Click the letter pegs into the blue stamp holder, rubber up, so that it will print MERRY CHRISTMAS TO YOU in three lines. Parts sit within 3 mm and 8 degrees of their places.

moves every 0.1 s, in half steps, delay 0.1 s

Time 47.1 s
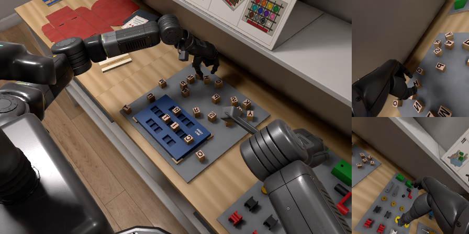C553 R541647323500600500578500563096t515488623i521606624m504606625r487607622l472604602e537596229 L506696442500600500402500481014t515474624i516432626m506456574r490460566l479461559e406648421

L500522500t500497500i500504500
L501512498t500495500i500506500
Lt500495500i500506500
L498498499t500495500i500506500
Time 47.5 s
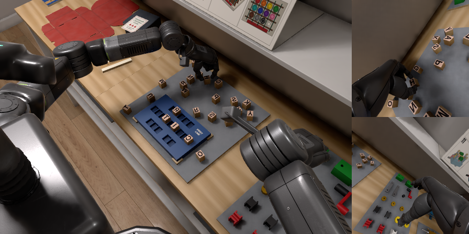C553 R541647323500600500578500563096t515488623i521606624m504606625r487607622l472604602e537596229 L506700442500600500402500481010t515471625i516436626m506456574r490460566l479461559e407649421

Lt500497499i500504499
Lt501493498i501508497m500500497r500500498l500499498
L498494499t501491497i502509496r500500497l501500497
L498476499t501489497i502510497m500500497l501499497
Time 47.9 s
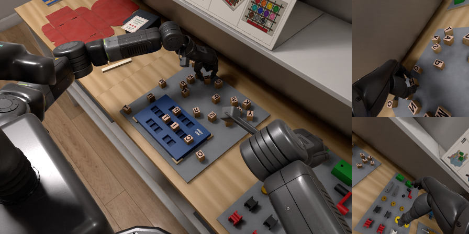C553 R541647323500600500578500563096t515488623i521606624m504606625r487607622l472604602e537596229 L506700442500600500402500481009t515471625i515438625m506456573r490460565l478461558e406649421

L499456497i501509498m500500497r500500497l501499497
L496448491500498500500t501490498m500500497r500500497
L491454479500496500500m500500497l500500498e488478509
L482464451500490500500m500500497r500500497l500500498e475482509
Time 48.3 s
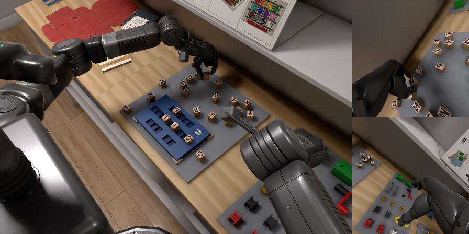C553 R541647323500600500578500563096t515488623i521606624m504606625r487607622l472604602e537596229 L506692441500600500402500480008t515470624i515438626m506456569r490460561l479460555e405646422

L470472422500482500500
L461480394500476500500m500500497r500499497l500499498
L455488379499472502500
L453496371499470502500m500500497l500499498
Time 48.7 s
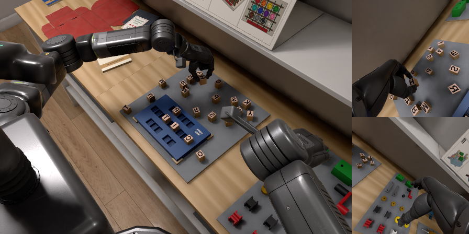C553 R541647323500600500578500563096t515488623i521606624m504606625r487607622l472604602e537596229 L500688425500600501405501468008t515470625i515438626m507456566r491459558l479459553e397645423

L454498369499468502500m500500497r499499498
L454502369499470502500
L456504377500472500500e534526489
L461506394500474500500t500491497m500499499r500498499e541526488
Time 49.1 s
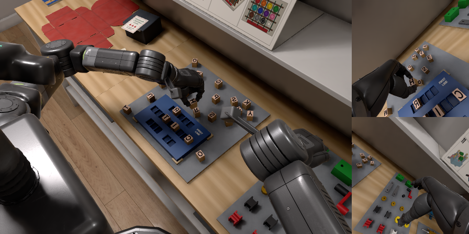C553 R541647323500600500578500563096t515488623i521606624m504606625r487607622l472604602e537596229 L491688399500600500414501448008t515470625i515438626m507456563r490458556l478459551e399650421

L468506414499478502500
L478504440499486502500
L488502464499492502500
L494504483
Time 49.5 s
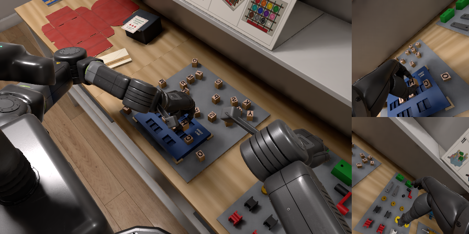C553 R541647323500600500578500563096t515488623i521606624m504606625r487607622l472604602e537596229 L485689383501600501422501437009t515470624i515438626m507455562r490457556l478459551e406654419

L497508494
hold
L498504499
hold
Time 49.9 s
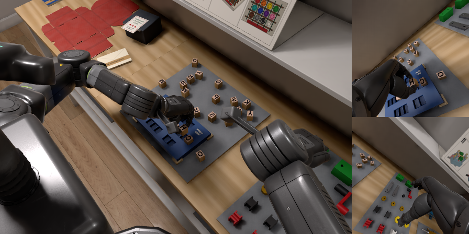C553 R541647323500600500578500563096t515488623i521606624m504606625r487607622l472604602e537596229 L485690382500600500422500437009t515470624i515438626m507455562r490457556l478459551e407655418

L498500499
hold
hold
L497512501503498495500
L496524500505496491500
